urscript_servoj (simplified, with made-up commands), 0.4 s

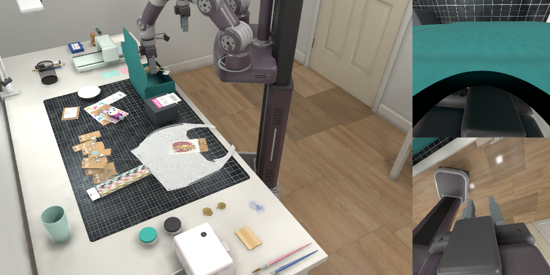R joints 29 13 21 120 0 25 -48, 323 -335 216, -1 0 -100, 33 -94 -1, 34. L joints -30 42 23 79 1 38 50, 447 -38 139, -3 1 -100, 36 -93 -2, 57. Torso joints 735. Base. Camera 80 1509 1011, 5 -77 -64, -100 -7 0
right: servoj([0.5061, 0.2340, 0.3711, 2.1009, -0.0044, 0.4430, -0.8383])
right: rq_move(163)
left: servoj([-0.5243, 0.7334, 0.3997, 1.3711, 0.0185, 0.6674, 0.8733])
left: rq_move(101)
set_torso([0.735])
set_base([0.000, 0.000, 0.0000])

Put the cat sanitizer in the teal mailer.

right: servoj([0.5053, 0.2336, 0.3709, 2.1012, -0.0033, 0.4440, -0.8386])
left: servoj([-0.5990, 1.0476, 0.2621, 1.0251, -0.0077, 0.8048, 1.2920])
left: rq_move(128)
set_base([0.000, 0.000, -0.0003])
